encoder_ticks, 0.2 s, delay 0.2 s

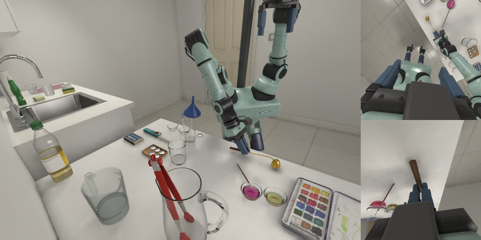R joints 17 30 10 127 142 4 -21, 367 -145 783, 36 35 -87, -70 72 0, 10. L joints -65 30 -27 46 -7 114 36, 295 -39 1252, 0 0 -100, 0 -100 0, 94. Torso joints 309. Camera 985 -413 1266, -90 -1 -43, 4 99 -10
2247,2388,2162,3495,3659,2092,1804,10,1313,2391,1744,2569,1965,3350,2462,94,309

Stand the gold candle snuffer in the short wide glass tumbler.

2211,2221,2178,3530,3582,1956,1865,0,1313,2390,1744,2570,1965,3350,2462,94,309
